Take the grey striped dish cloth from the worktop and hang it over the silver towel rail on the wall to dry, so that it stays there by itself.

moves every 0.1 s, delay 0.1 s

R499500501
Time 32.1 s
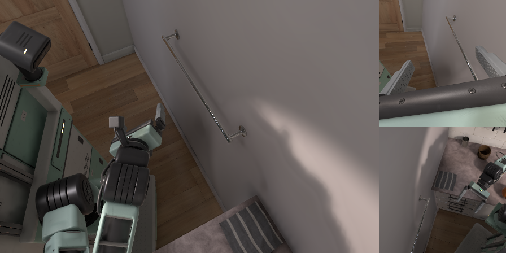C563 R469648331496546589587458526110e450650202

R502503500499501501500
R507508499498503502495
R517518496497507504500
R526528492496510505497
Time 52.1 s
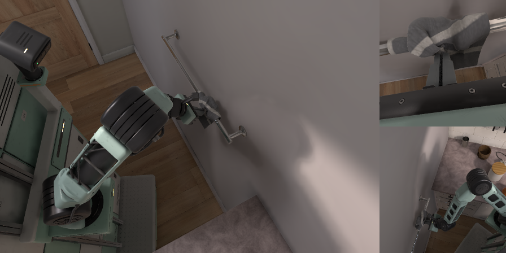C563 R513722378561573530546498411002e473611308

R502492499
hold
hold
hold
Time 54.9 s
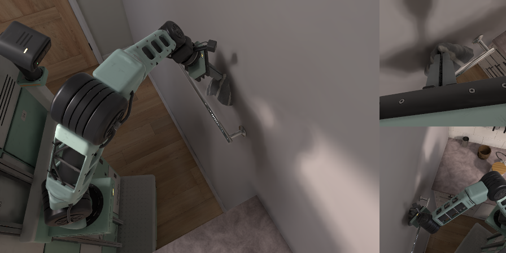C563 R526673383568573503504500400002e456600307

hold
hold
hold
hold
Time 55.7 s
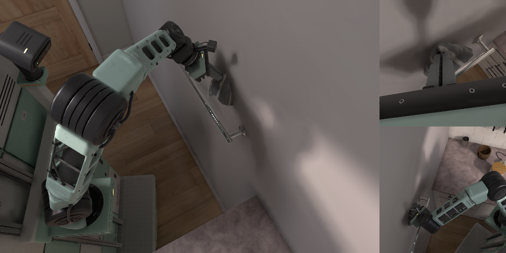C563 R526673383568573503504500400002e456600307

hold
R499501500
R500507501
R500515501
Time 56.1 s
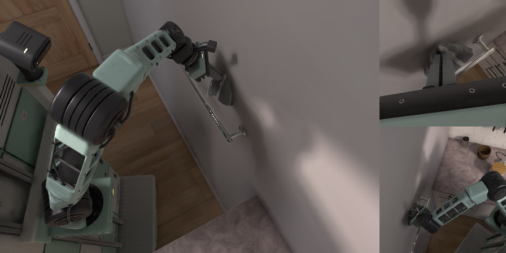C563 R526675383568573503504500400002e457600308

R500524501
R500530501
R499535500
R497536499500499500500
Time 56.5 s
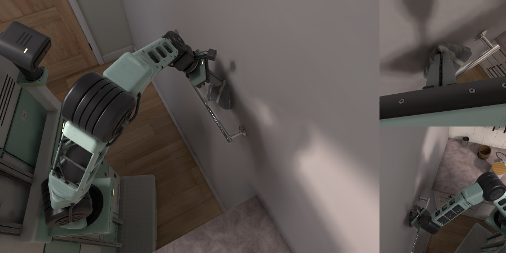C563 R526686383568573502504500400002e461603311

R494534498500497500500
R490531495500496500500
R483526493500494500500
R478521490500493500500
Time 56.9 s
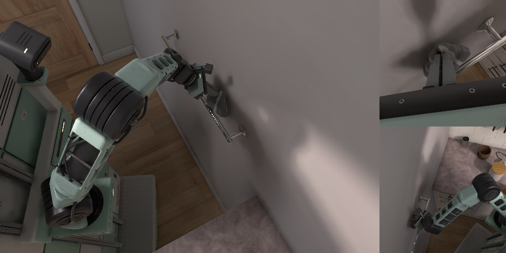C563 R522699381568573507511500401002e463605313

R476517488500491500500
R476516488500490500500
R478517490500490500500
R481520491500490500500
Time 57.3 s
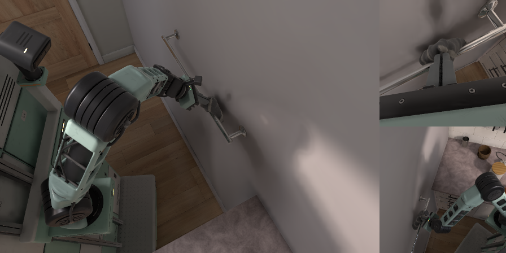C563 R514705378567573515522500402002e460602310

R485524493500490500500
R489527495500491500500
R495529499500493501500
R501529502500495501500
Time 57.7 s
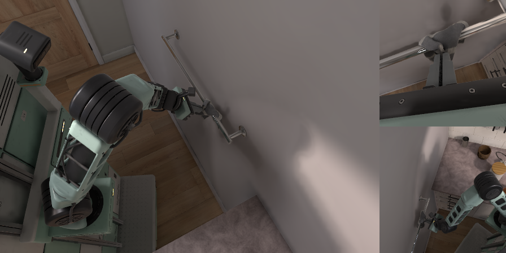C563 R510716375564573523534500406002e464605311

R506524504
R507518505
R505510503
hold
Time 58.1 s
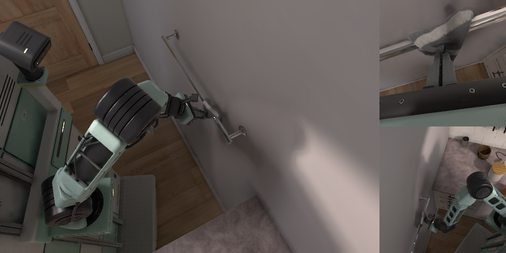C563 R512724377563573524536500407002e471611313

hold
hold
hold
hold
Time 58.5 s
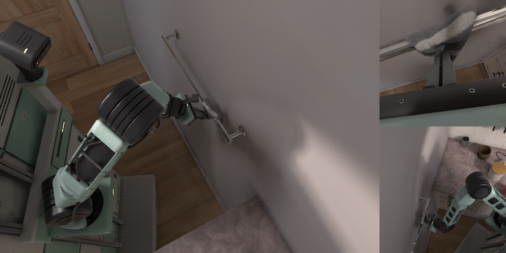C563 R512724377563573524536500407002e471611313

hold
hold
hold
hold
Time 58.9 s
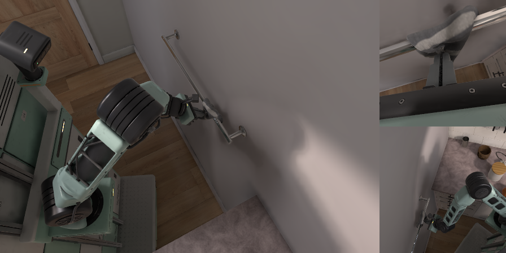C563 R512724377563573524536500407002e471611313

hold
hold
hold
hold
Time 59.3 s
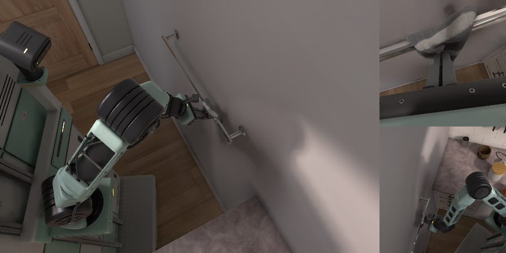C563 R512724377563573524536500407002e471611313

hold
hold
R499499500500500499540
R499499500500500499540
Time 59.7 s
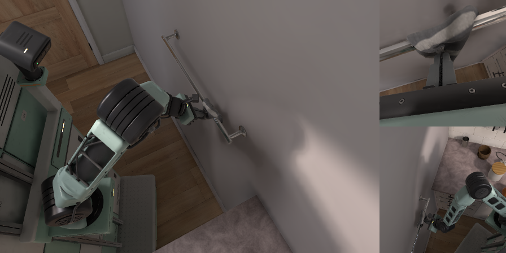C563 R513724377564573524536500407002e471611313

R498500500500499500540
R498500500500499500540
R499499500500500500529
hold
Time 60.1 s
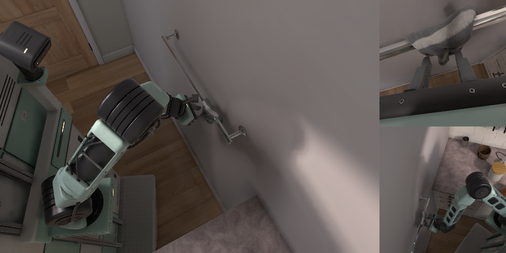C563 R512724377564573525536500407042e471611313

hold
hold
R498498500500500500509
R495492498
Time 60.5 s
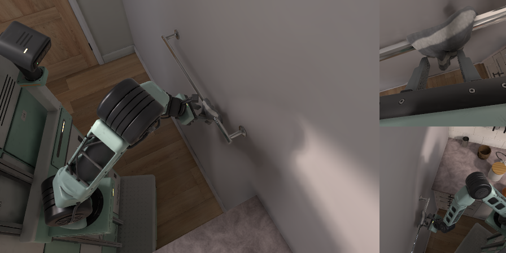C563 R512724377564573524536500407058e471611313

R490483496500500500521
R485471493
R480462491500500500521
R477459490
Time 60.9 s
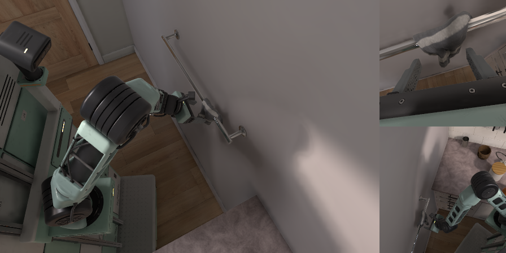C563 R507714374564573525536500407100e462603309

R479460490500500500509
R483468492
R488477494
R493489497
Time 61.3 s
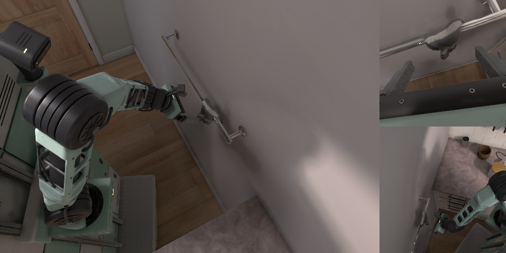C563 R500701371564573525536500407109e447594303

hold
hold
hold
hold
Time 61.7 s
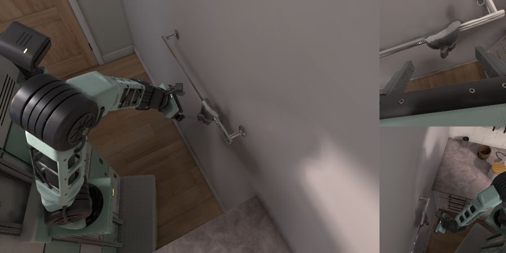C563 R500700371564573525536500407109e445594302

hold
hold
hold
hold
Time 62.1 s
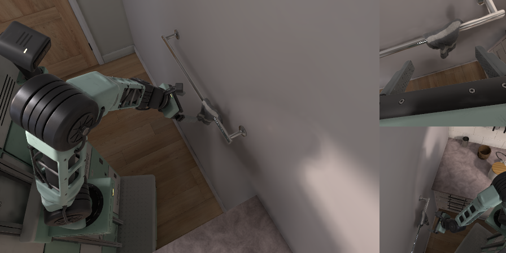C563 R500700371564573525536500407109e445594302

hold
hold
hold
hold
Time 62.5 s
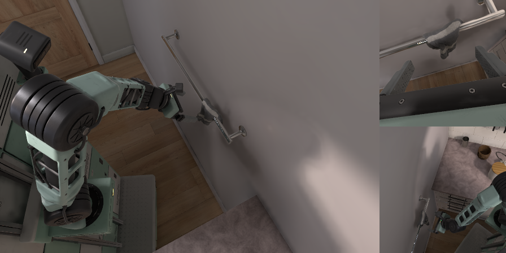C563 R500700371564573525536500407109e445594302

hold
hold
hold
hold
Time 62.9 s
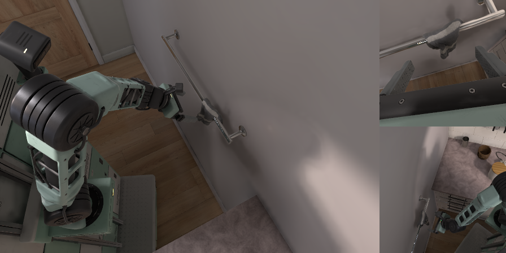C563 R500700371564573525536500407109e445594302

hold
hold
hold
hold
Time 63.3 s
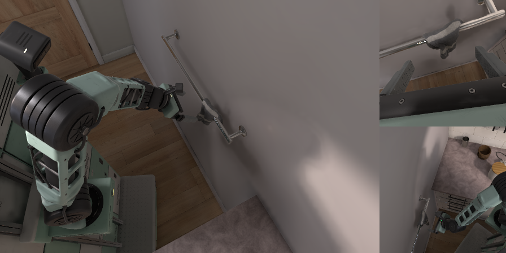C563 R500700371564573525536500407109e445594302

done
